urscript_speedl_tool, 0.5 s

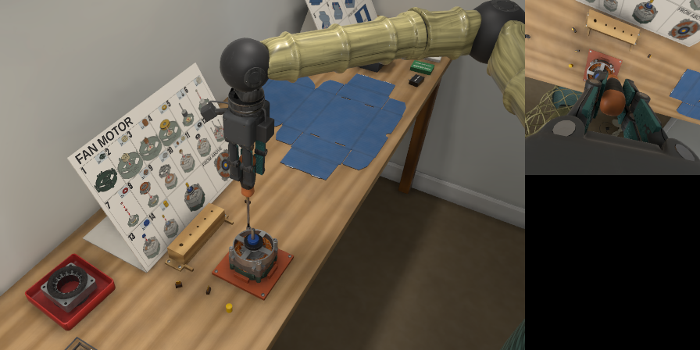R -26 673 752, -1 100 1, 49 0 87, 27. Camera 921, 0 68 74, 100 0 0

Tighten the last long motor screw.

speedl(in_tool([0.000, 0.001, 0.001, -0.02, -0.01, 1.88]), a=5)
rq_move(254)
